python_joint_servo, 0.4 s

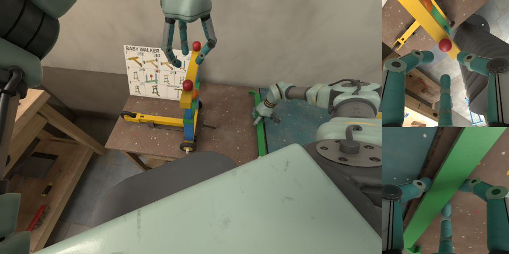R joints 49 67 -89 67 -106 59 105, 387 -579 22, 0 0 -100, 52 85 0, 43, tips 0 -32 146, 24 16 145, -24 15 145. L joints 107 -11 -68 76 159 -144 -160, 399 -142 529, 0 0 -100, -64 -77 0, 42, tips 0 29 146, 25 -14 147, -25 -15 147. Torso joints 482. Base. Camera 90 -30 742, 48 -19 -86, -37 -93 0
right.servo_j([0.864, 1.174, -1.549, 1.163, -1.855, 1.029, 1.832])
right.gripper.move(0.043)
right.move_thumb(0.000, -0.032, 0.146)
right.move_index(0.024, 0.016, 0.145)
right.move_middle(-0.024, 0.015, 0.145)
left.servo_j([1.865, -0.186, -1.192, 1.334, 2.781, -2.511, -2.800])
left.gripper.move(0.042)
left.move_thumb(0.000, 0.029, 0.146)
left.move_index(0.025, -0.014, 0.147)
left.move_middle(-0.025, -0.015, 0.147)
torso.move(0.482)
base.move(0.000, 0.000, 0.000)

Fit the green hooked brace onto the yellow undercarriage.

right.servo_j([0.912, 1.227, -1.550, 1.248, -1.894, 1.088, 1.854])
right.gripper.move(0.028)
right.move_thumb(0.000, -0.022, 0.144)
right.move_index(0.021, 0.010, 0.144)
right.move_middle(-0.020, 0.010, 0.144)
left.gripper.move(0.041)
